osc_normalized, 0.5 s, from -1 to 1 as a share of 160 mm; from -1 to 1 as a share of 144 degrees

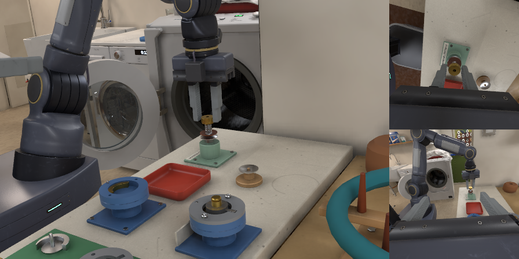R 399 -115 274, -18 97 -15, 98 17 -3, 110. L 438 270 93, 0 0 -100, 98 20 0, 31. Camera 975 -435 368, -60 74 -32, 79 60 -8

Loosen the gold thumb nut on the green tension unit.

[0.000, 0.000, 0.000, 0.000, 0.000, 0.000, -1.00, -0.004, 0.003, 0.000, 0.005, 0.001, -0.441, 0.43]
